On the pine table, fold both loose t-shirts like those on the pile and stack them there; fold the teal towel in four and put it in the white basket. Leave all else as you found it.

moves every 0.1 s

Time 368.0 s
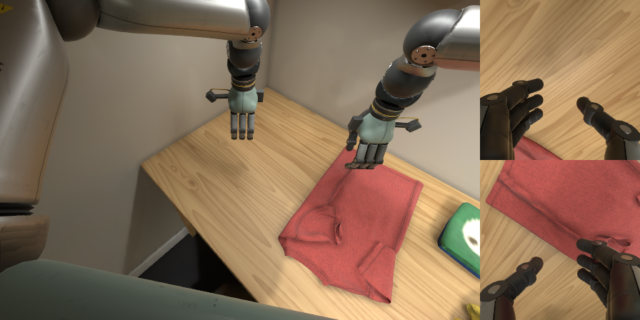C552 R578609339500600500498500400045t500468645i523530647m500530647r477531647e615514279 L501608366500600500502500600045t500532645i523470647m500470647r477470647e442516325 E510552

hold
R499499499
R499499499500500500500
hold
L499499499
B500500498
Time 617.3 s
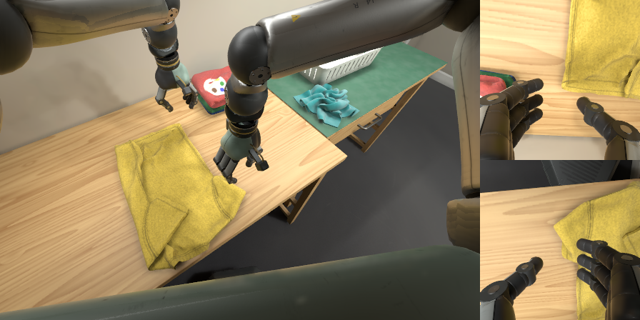C556 R498615324494600497416493446045t500468645i523531647m500531647r477530647e572517323 L450612384494599509416500446045t500532645i523469647m500469647r477469647e426523310 E492555

E589503
E559502
hold
hold
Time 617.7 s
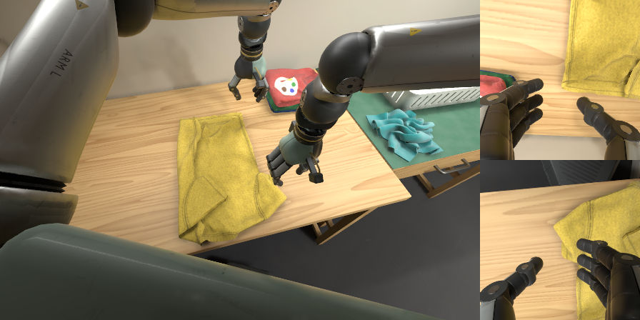C557 R532615318494600499402493479045t500468645i523531647m500531647r477530647e600517291 L508612391498599511402500480045t500532645i523469647m500469647r477469647e459523331 E513556

hold
hold
hold
hold
R499506499 L498507499
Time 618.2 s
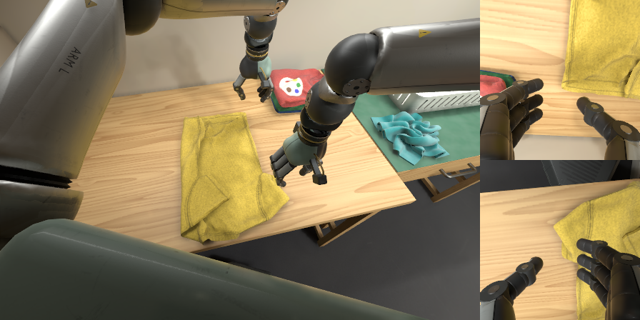C557 R533615318493600499402493481045t500468645i523531647m500531647r477530647e600517289 L511612391498599511402500481045t500532645i523469647m500469647r477469647e460523332 E514556

R497513499 L497515500499500500500
R496517499 L496520501
R496519499 L496521501499500500500
R496520499 L495523501499500500500
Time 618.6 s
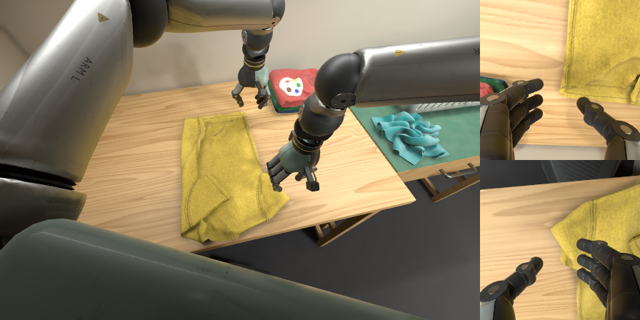C557 R531623318494600499402494481045t500468645i523531647m500531647r477530647e599522292 L509621392498600509402500481045t500532645i523469647m500469647r477469647e460528333 E514556

R497521499 L496524501499500499500
R497521499 L497524500499500499500
R498522499 L497525500499500500500
R499521499e497512505 L498524499499500500500
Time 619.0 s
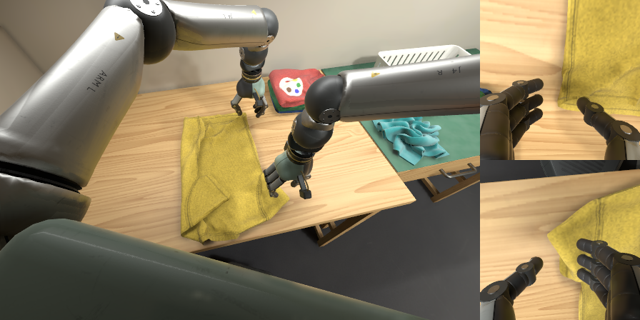C557 R530633318494600499402494481045t500468645i523531647m500531647r477530647e597528295 L508632393498600507402500481045t500532645i523469647m500469647r477469647e461535334 E514556

R500519499 L499522499
R500516499 L500519499
R499514499 L500517498
R500508499 L500510498
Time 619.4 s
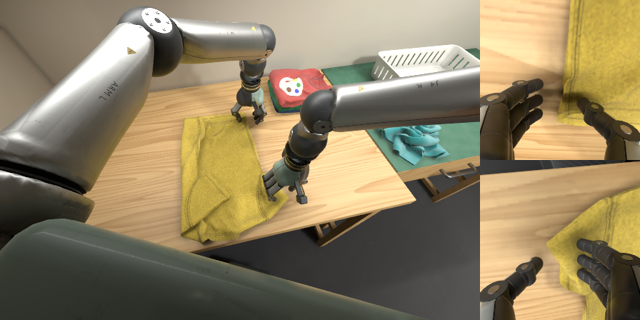C557 R530640318494600499402493481045t500468645i523531647m500531647r477530647e596533297 L508641392499600506402500481045t500532645i523469647m500469647r477469647e463541334 E514556

hold
R500499499
hold
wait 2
R500500499 L499500499
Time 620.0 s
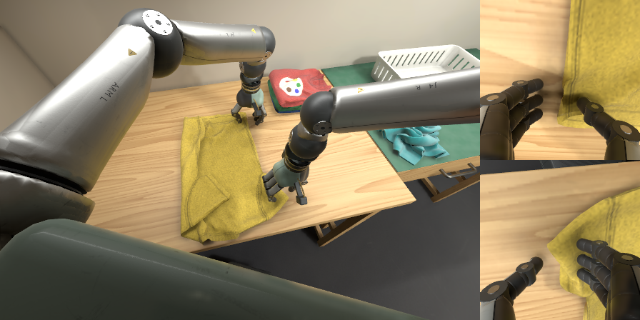C557 R530640318494600499402493481045t500468645i523531647m500531647r477530647e596533297 L508641393499600507402500481045t500532645i523469647m500469647r477469647e463542335 E514556

R500501499499500501500 L499501499
R499502499 L499502498
R499502499 L500502498
R499503499 L500503499
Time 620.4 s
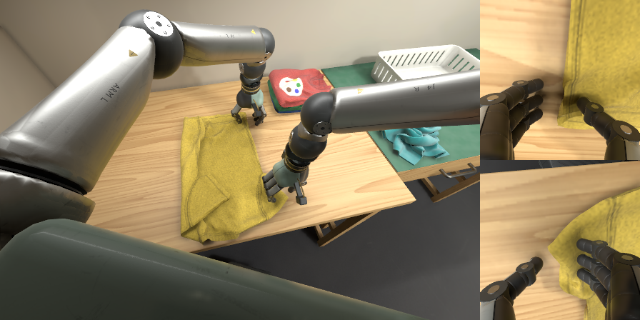C557 R530641318493600498402492481045t500468645i523531647m500531647r477530647e596534297 L508642393499600507402500481045t500532645i523470646m500469647r477469647e463543335 E514556

R500503499 Li500499500
R499503499t500502500i500499500m500498500r500498500 L498503498t500498500i500500501m500501500r500501500
R498503499t500506499i500497499m500496499r500496499 L497503498t500494499i500502500m500503499r500503499
R497502498t500509498i500495499m500494499r500495499 L496503498t500490498i500504500m500505499r500505499
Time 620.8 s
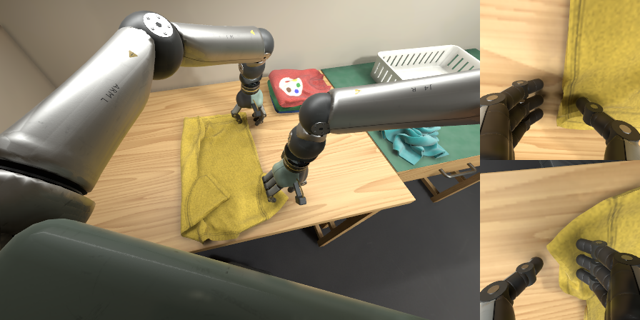C557 R530642318493600499402493481044t500468645i523530647m500530647r477529647e596534298 L508642393499600507402501481043t500531645i523470646m500470647r477470647e462543335 E514556

R496502498t500513497i500494498m500493498r500494498 L496503498t500488497i500507499m500507499r500507499
R496502498t500509498i500495499m500495499r500495499 L495503498t500492498
R496501498t500509498i500495499m500495499r500495499 L494502497t500492498i500509499m500505499r500505499
R497500499t500504500i500496500r500496500 L494502497i500507500m500504500r500504500
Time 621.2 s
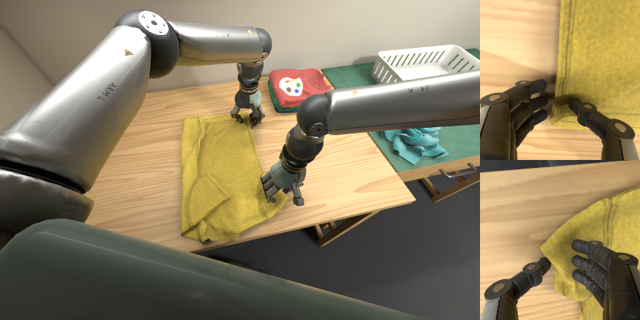C557 R529642317493600498402492481025t500480642i523523645m500522645r477522645e595535298 L507642393499600507402501481025t500520643i523475645m500477645r477477645e461543335 E514556

R497500499t500505499i500495500m500496500r500495500 L495502498t500494499i500507500m500504500r500504500
R497500498t500503500m500497500r500497500 L495502498t500497500r500503500
R497500498t500497503i500501502m500500502r500501502 L495502498t500496499i500506499m500504499r500504499
R497501499t500499503i500499502m500498502r500499502 L495502498t500495499i500506500m500504499r500504499
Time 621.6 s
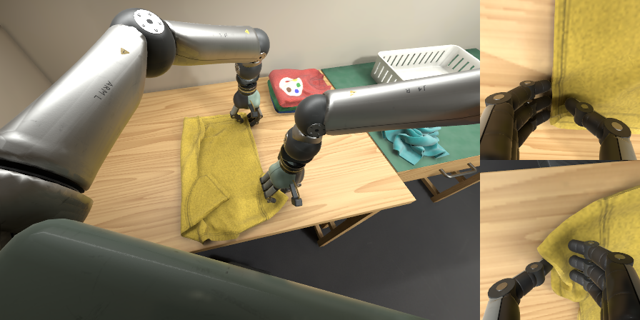C557 R527642317493600498402492481020t500482643i523520645m500520646r477520646e594535298 L505642392499600506402501481016t500515642i523480645m500481645r477481645e459542335 E514556

R497501499t500500502i500498501m500497501r500498501 L495502498m500504499r500504499
R496502499t500502501i500497500m500496500r500496500 L496502498i500504500m500503500r500503500
R496502499t500504501i500496501m500495500r500495500 L496502498t500497500i500504500m500503500r500503500
R496502498m500495500r500495500 L495503498t500497500i500504500m500503500r500503500
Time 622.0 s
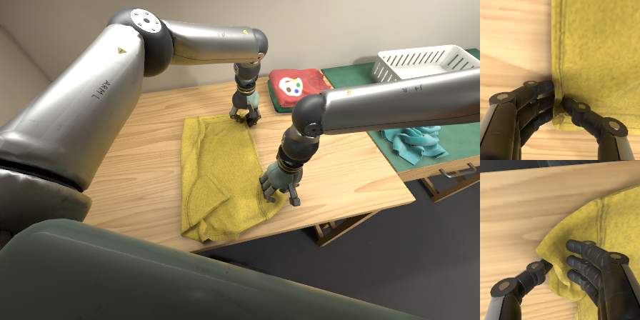C557 R526642317493600498402493481015t500482645i523516646m500515647r477515646e593535299 L504643392499600507402501481009t500511641i523484645m500485645r477485645e458542336 E514556

R496502498t500504500i500496500m500495500r500496500 L494503498t500497500i500504500
R496502498t500505500i500495500m500495500r500495500 L494503498t500497500i500504500m500503500r500503500
R496502499t500505500i500495500m500495500r500495500 L495503498t500497499i500504500m500503500
R497502499t500505500m500495500r500496500 L496502498r500503500
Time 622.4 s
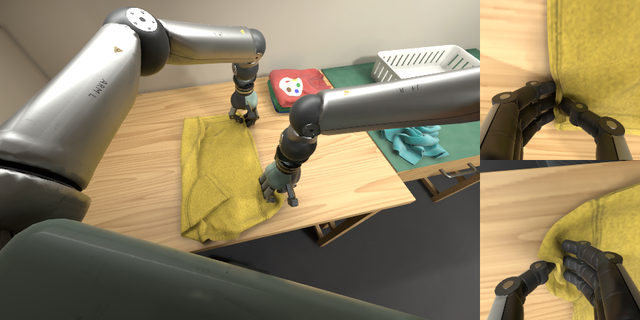C557 R525642317493600498402493481007t500486645i523511646m500511647r477510646e592535299 L503643392499600507402501481004t500509641i523487644m500487645r477487645e457542336 E514556

Rt500505500i500496500m500495500r500496500 Lt500497500i500504501m500503500
Rt500505500i500496500m500494500r500496500 L498503499r500502500
Rt500506499i500495500r500496500 L498503499t500497500r500502500
R500502499t500506499i500495500m500498499r500495500 Lt500497499i500503500m500504499r500503500
